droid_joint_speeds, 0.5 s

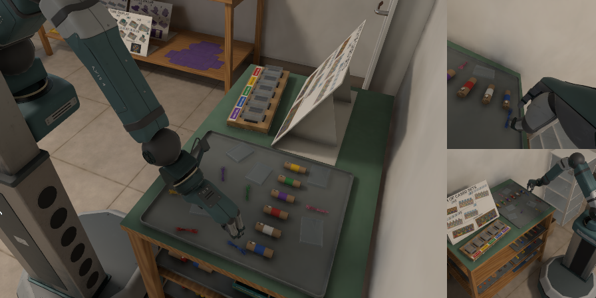R joints 102 44 103 -14 15, -52 -627 66, 12 -21 -97, -41 -90 15, 15, tips 15 25 125, 15 66 125, 6 44 74. Torso joints 627. Base. Camera -452 -772 694, 68 28 -68, 38 -93 0

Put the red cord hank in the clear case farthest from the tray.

[-0.05, -0.02, 0.04, -0.18, -0.96, 1.00, 0.000, 0.014, -0.003, 0.001, -0.010, -0.002, 0.000, 0.000, 0.000, 0.000, 0.000, 0.000, 0.000]
